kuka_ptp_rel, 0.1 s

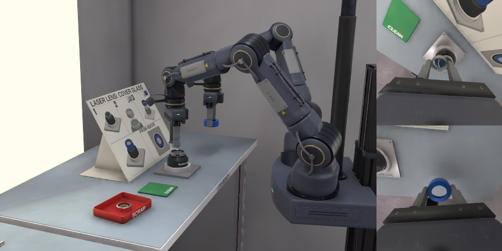R joints 34 20 52 106 -37 72 -142, 409 -210 135, 0 0 -100, -9 -100 0, 56. L joints -24 44 3 75 -21 72 58, 517 28 119, 0 0 -100, 39 -92 -1, 41. Torso joints 477. Base. Camera 288 1562 569, 11 -96 -25, -99 -12 1

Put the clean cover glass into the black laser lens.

R: GRIP(46.4)
L: PTP_REL {A1 -0.41, A2 0.68, A3 -0.03, A4 0.22, A5 -0.04, A6 -0.74, A7 0.66}
L: GRIP(35.7)
